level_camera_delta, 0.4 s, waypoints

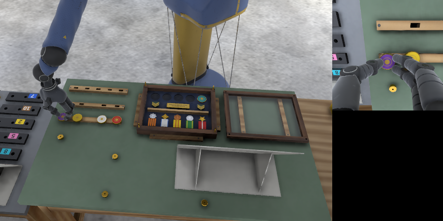R -473 1050 827, 0 100 0, 99 0 -13, 20, tips 0 -21 177, 15 21 178, -15 22 179. Base. Camera 1094, 1 78 63, 100 -1 0

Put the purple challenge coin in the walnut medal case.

R534438506500500500485t500524489i500480492m500479492 B500500500
